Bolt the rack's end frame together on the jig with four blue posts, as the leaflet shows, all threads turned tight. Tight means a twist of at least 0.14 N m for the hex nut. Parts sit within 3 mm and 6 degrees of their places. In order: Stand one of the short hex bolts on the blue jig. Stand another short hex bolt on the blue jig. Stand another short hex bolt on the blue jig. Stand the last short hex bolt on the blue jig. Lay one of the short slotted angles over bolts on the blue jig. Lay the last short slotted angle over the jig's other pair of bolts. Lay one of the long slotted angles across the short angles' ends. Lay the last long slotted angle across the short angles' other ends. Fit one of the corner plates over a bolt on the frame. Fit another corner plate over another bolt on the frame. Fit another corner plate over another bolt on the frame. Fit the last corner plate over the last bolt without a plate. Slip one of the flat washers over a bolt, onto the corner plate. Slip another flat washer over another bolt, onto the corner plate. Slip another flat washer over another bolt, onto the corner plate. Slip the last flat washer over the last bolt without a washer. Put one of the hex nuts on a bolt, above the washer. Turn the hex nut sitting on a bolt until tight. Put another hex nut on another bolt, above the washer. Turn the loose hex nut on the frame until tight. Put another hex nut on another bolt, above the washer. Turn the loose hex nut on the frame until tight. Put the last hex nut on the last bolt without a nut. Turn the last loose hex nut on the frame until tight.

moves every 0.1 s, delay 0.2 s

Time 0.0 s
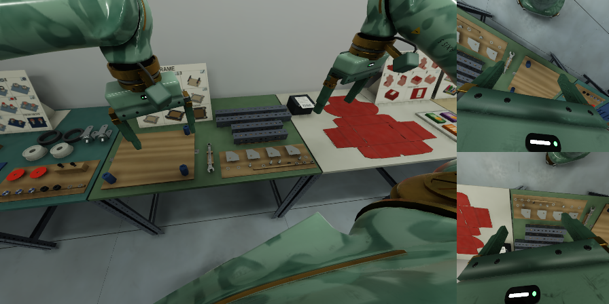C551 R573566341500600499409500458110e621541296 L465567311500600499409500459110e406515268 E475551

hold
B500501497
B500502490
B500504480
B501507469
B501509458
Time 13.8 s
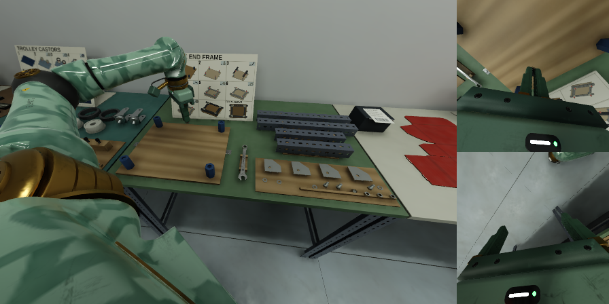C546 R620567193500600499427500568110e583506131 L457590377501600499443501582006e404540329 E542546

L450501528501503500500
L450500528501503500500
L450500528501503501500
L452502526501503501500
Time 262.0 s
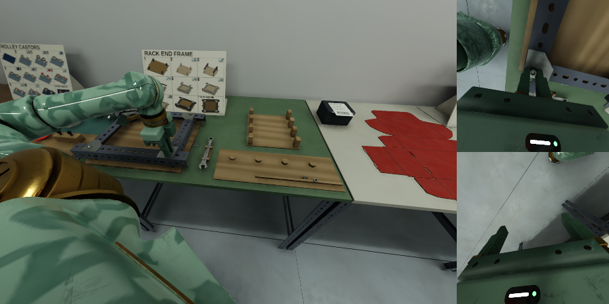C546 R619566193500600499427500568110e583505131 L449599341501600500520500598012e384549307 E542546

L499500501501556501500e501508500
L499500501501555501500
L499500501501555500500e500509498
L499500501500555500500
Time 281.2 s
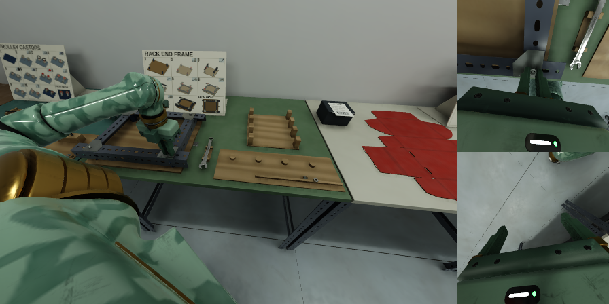C546 R619567193500600499427500568110e583505132 L449600341500600499593500464012e385555307 E542546

L500501501501557500500e502512499
L500501501501558500500
L501501501501554500500e502512499
L501501500500535500500
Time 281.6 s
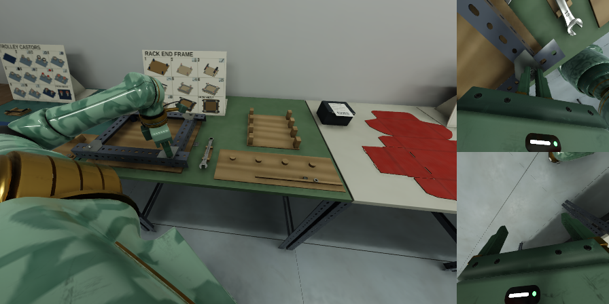C546 R620567193500600499427500568110e583505132 L449600341500600500537500407012e386559307 E542546

L501501500500514499500
hold
hold
L500500500500500500500
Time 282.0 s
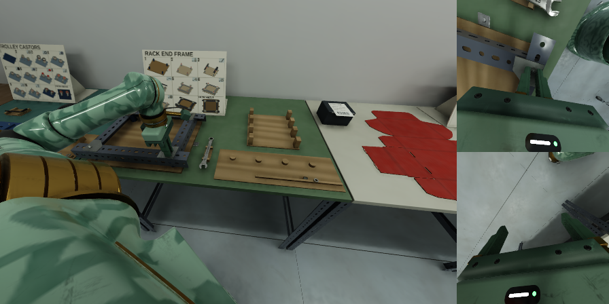C546 R620567193500600499427500568110e583505131 L449600341500600500497500400012e387561307 E542546

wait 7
L500500500500500500510
hold
hold
hold
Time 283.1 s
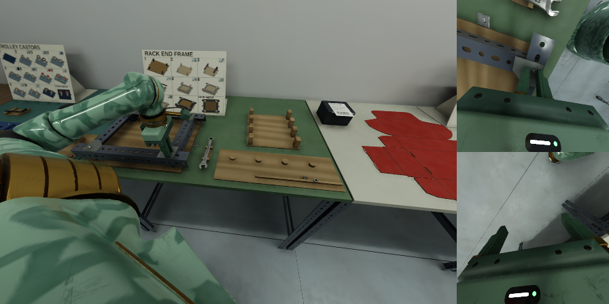C546 R620567193500600499427500568110e583505131 L448600341500600500497500400022e387561307 E542546

hold
L501494500
L503485499500499500500
L514478499500492500500
L529475498500483500500
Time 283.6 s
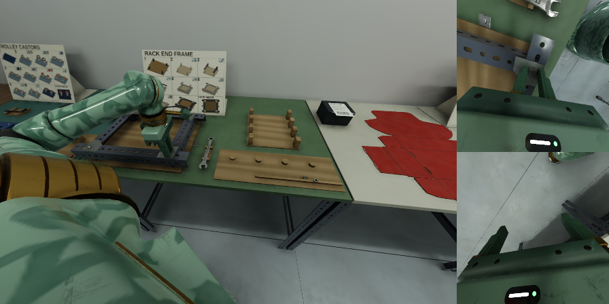C546 R620567193500600499427500568110e583505131 L449598341500600500497500400022e387561307 E542546

L543481498500476500500
L552490497500471499500
L556497496500468499500
L557500496500467499500
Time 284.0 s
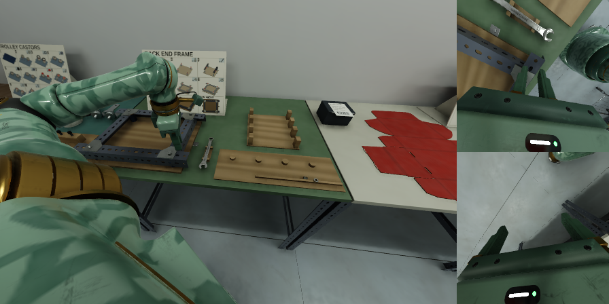C546 R619567193500600499427501568110e583505131 L462590340499600500523500403022e392549318 E542546

L557500495500467499500e549463532
L557499494500467499500e551463527
L556499493500467499500
L556499493501467498500
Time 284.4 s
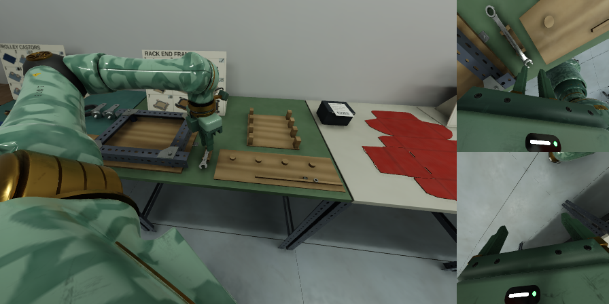C546 R620567193500600499427501568110e583505131 L486590338499600500565500424022e411534334 E542546

L556498491501467498500
L556499490500467498500
L556499489500467499500
L556499489500468499500
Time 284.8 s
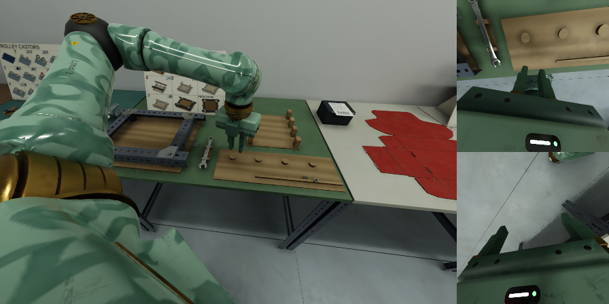C546 R619566193500600499427501568110e582505131 L509589334499600500593501462022e435521341 E542546

L556499488500467499500e559482491
L556499488500467498500
L555499488500467498500
L555500488500467499500e553498483
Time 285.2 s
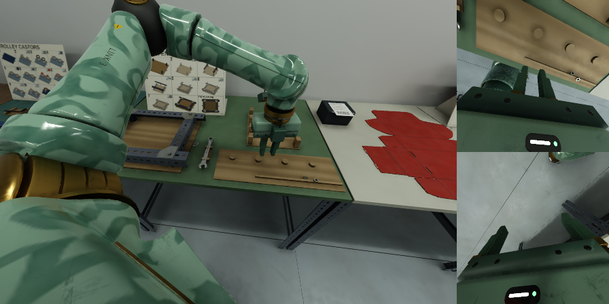C546 R619566193500600499427501568110e582505131 L532590329499600500600501509022e461514340 E542546

L555499488500467499500e553504481
L555499488501468499500e550511481
L552503489501469499500e546519481
L548510491500472499500e541523481
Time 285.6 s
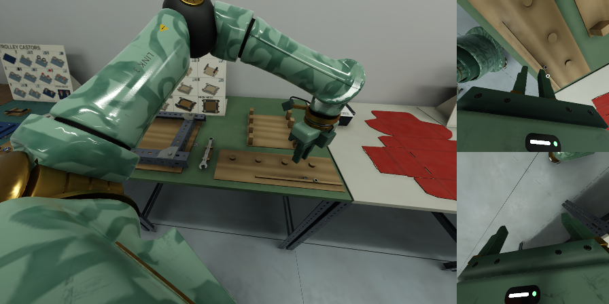C546 R620567193500600499427501568110e583505131 L555590324499600500585501553022e484512333 E542546

L534520494500480499500e531525486
L517529497501489499500e517523494
L505529501e507518500
L500525502e502513502
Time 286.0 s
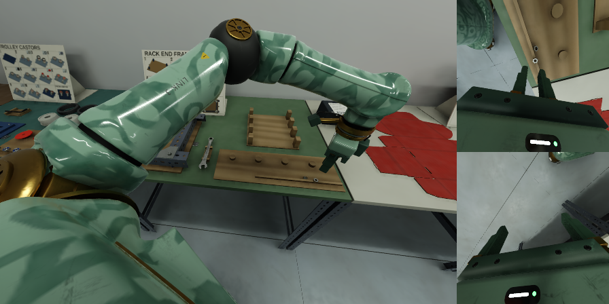C546 R619567193500600499427500568110e582505131 L572596320499600500562501579022e501521325 E542546

L499515502
L499507501
hold
hold
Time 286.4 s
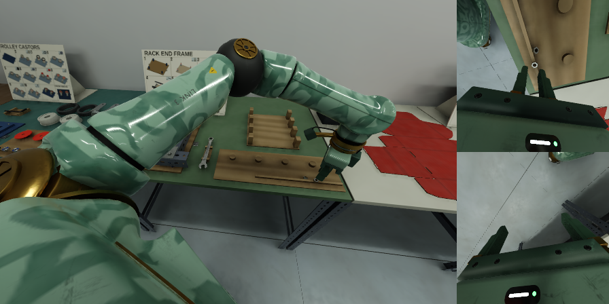C546 R619566193500600499427500568110e582505131 L573605320500600500560500580022e504527324 E542546

L500499500
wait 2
L499500500
L500506501
L500512502
L500516501
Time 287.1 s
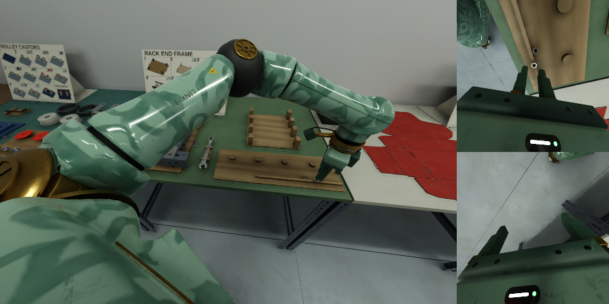C546 R619566193500600499427500568110e582505131 L573605320500600500560500580022e504527325 E542546

L500516501
L500513500
L500508500
L500504500
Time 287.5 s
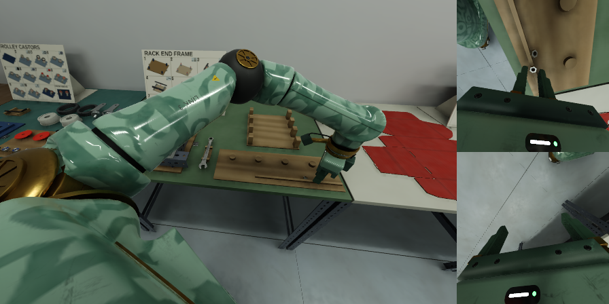C546 R619566193500600499427500568110e583505131 L573611320500600500560500580022e504532325 E542546

hold
hold
hold
L499499500500500500487
hold
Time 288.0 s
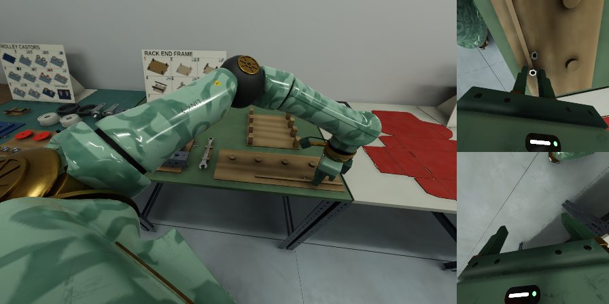C546 R619566193500600499427500568110e582505131 L573613320500600500560500580022e505533325 E542546

hold
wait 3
L500492500
L500482500
L500470499
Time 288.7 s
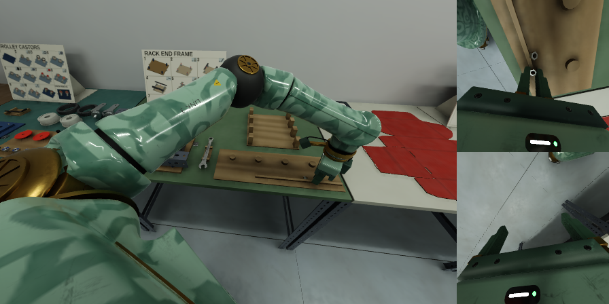C546 R619566193500600499427500568110e582505131 L573613321500600500560500580012e505533325 E542546

L499463499e495477498
L499460499e495476497
L499462499e496478496
L500471500
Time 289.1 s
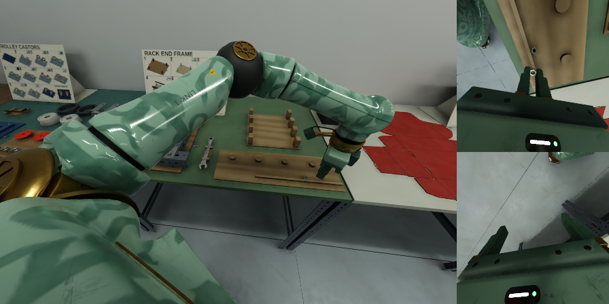C546 R619567193500600499427500568110e583505131 L573603321500600501560499580012e503527325 E542546

L500480500
hold
L499497500
hold
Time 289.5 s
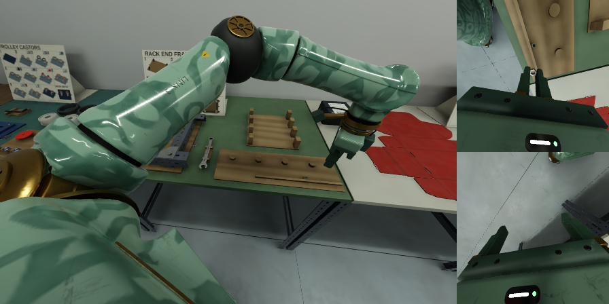C546 R620567193500600499427500568110e583505131 L573590321500600500560500580012e502520324 E542546

L500499500
hold
B500501500
B501510500
B501524500
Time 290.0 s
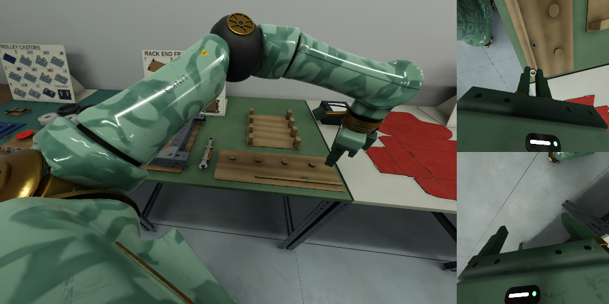C546 R620567193500600499427500568110e583505131 L573590321500600500560500580012e502520324 E542546

B502539500
B502546501
B502546500
B502537500
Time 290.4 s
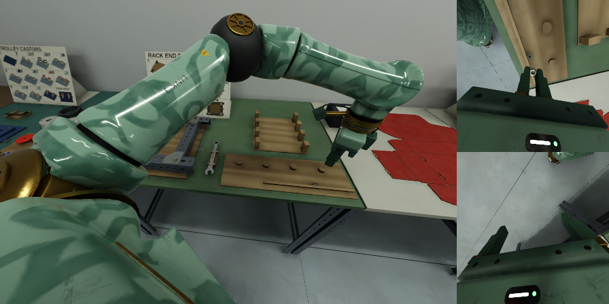C546 R620567193500600499427500568110e585505130 L573590321500600501560500580012e504520322 E542546

B502522500
hold
hold
hold
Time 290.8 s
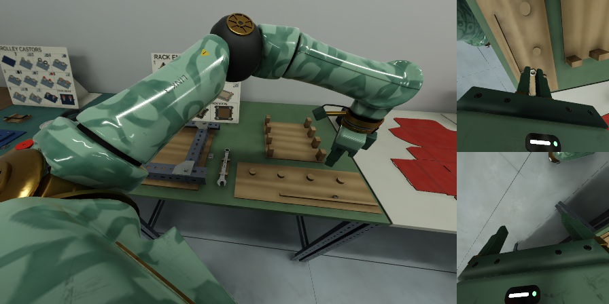C546 R620566193500600499427501568110e584505130 L573590321500600500560500580012e503520323 E542546

hold
hold
hold
hold
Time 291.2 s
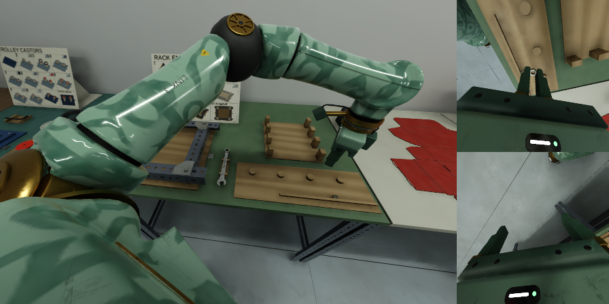C546 R620567193500600499427501568110e583505131 L573590321500600500560500580012e502520323 E542546

hold
hold
L493495502500495500500
L484491506500489500500e485493510
L470492512500479500500e472491518
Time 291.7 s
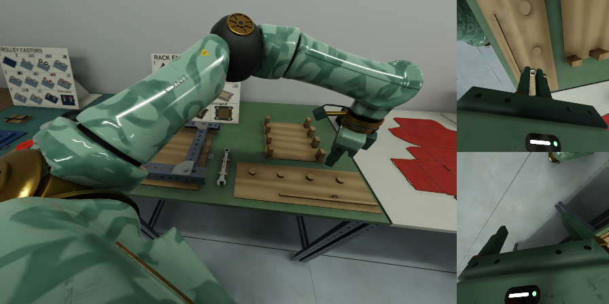C546 R620567193500600499427500568110e583505131 L573590321500600500560500580012e502520323 E542546

L458497517499471500500e461488522
L451499521499466500500
L448500521499464500500e454489519
L447500521500463500500e451494518
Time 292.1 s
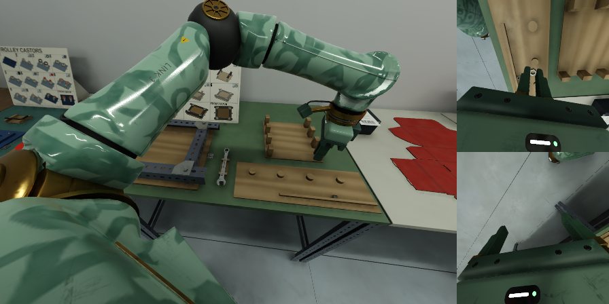C546 R619567193500600499427500568110e583505131 L562587325500600501536499593012e491515330 E542546

L447500522500463501500e448498516
L447500522499462501500e450499512
L448499522499462501500e450504510
L448500521500463500500e447511509
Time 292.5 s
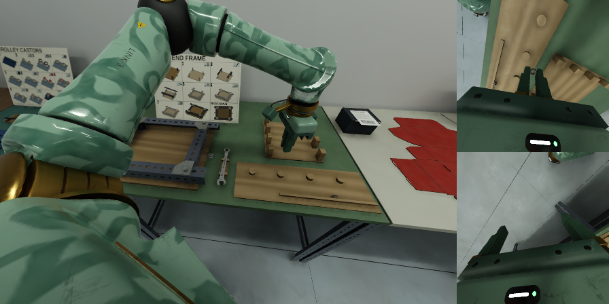C546 R619567193500600499427500568110e583505131 L541587334501600501485499599012e470512338 E542546

L447501522500463500500e447512505
L447499522500463501500e448515502
L447500521499463501500e449519499
L448500522499463501500e449519495
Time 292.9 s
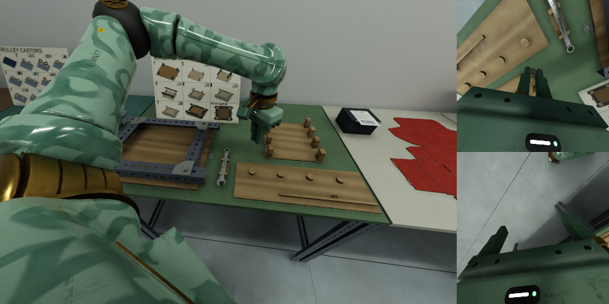C546 R620567193500600499427500568110e583505131 L520587344501600501436500577012e448515341 E542546

L447501523500463501500e452521492
L447500522500463501500e455522489
L447500522500462500500e457523486
L448500522500463500500e460523484
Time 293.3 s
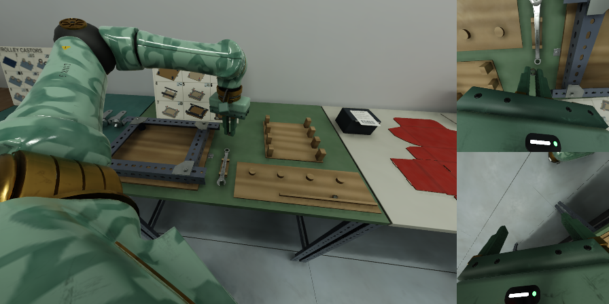C546 R620567193500600499427500568110e583505131 L498587353501600500406500534012e427524339 E542546

L447500522500463501500
L446500522500462501500
L447500522500462501500
L447500523500463501500
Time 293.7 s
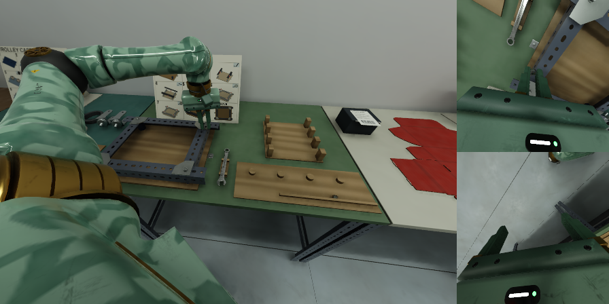C546 R620567193500600499427500568110e583505131 L477587362501600500402501481012e410533333 E542546

L447500522500463501500
L447500522500462501500
L447500522500463501500
L447500522500463501500
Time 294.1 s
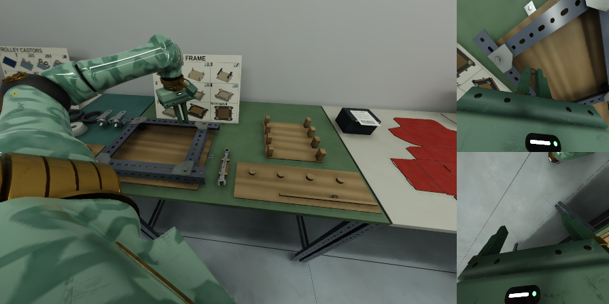C546 R620567193500600499427500568110e583505131 L456587371501600500425501433012e399542326 E542546

L446500522500463501500
L447500522500463501500
L447500522500462500500
L447500522500462500500
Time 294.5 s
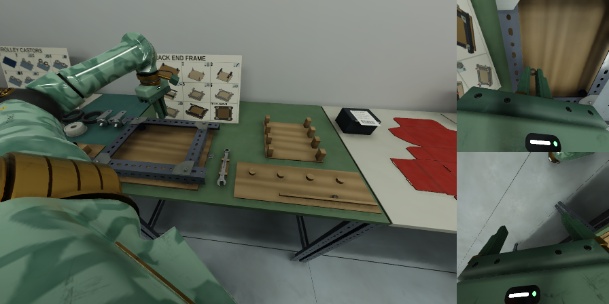C546 R620567193500600499427500568110e583505131 L434587381501600500470500405012e395547321 E542546

L447500521500463501500
L450500520500465502500
L455502518501469502500
L468507513501478501500
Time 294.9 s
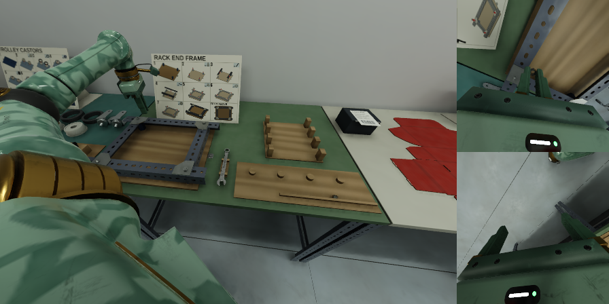C546 R620567193500600499427500568110e583505131 L413587390501600499523499403012e395546321 E542546

L482511507501488501500
L493508503
L498503501
L499500500500499500500
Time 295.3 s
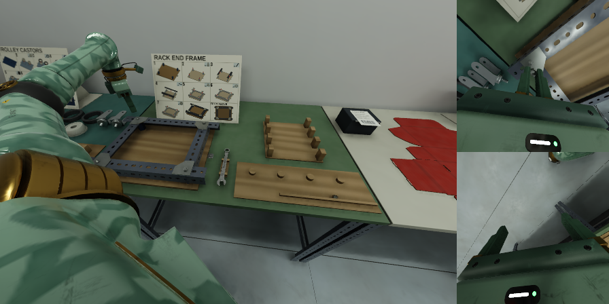C546 R620567193500600499427500568110e583505131 L399590396500600500553500415012e397544323 E542546

hold
hold
hold
hold
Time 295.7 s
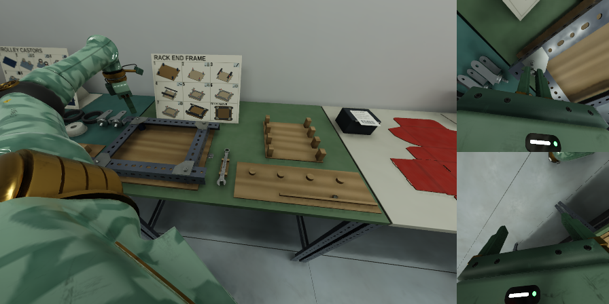C546 R620567193500600499427500568110e583505131 L399591396500600500555500416012e397544323 E542546

L500506501
L499513501
L499515501
L499514500
L500510500
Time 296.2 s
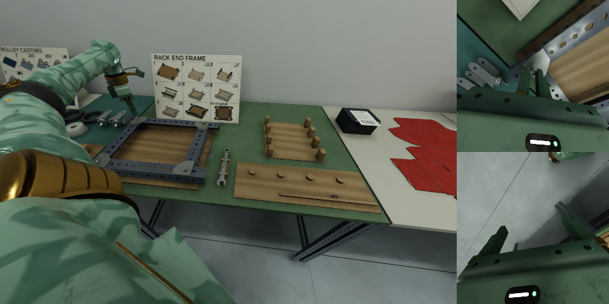C546 R620567193500600499427500568110e583505131 L399594396500600500555500416012e397544324 E542546

L500507500
hold
hold
L500501500500505500500
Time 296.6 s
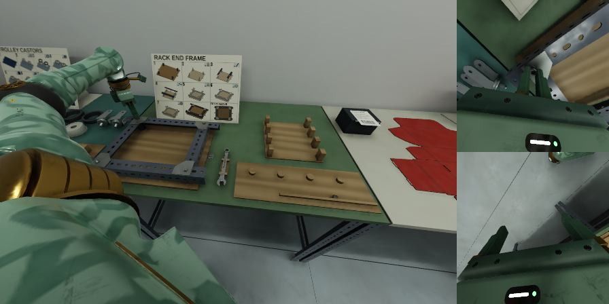C546 R620567193500600499427500568110e583505131 L399599396500600500555500416012e397544324 E542546

L500501500500511500500
L500501500500521500500
L499501500500530500500
L499501500500542500500
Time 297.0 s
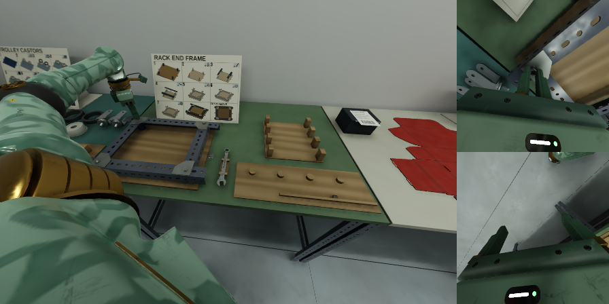C546 R620567193500600499427500568110e583505132 L399599397500600500545500411012e397544324 E542546

L500501500500550500500
L500501500500554500500
L500501500500556500500
L500501500500556500500
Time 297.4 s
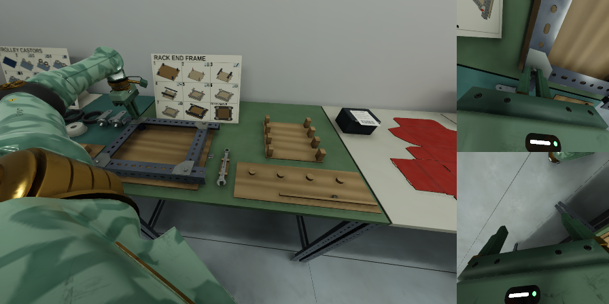C546 R620567193500600499427500568110e583505132 L399599397500600500485500401012e397544324 E542546

L500501500500556500500
L500501500500555500500
L500501500500555500500
L500501500500555500500
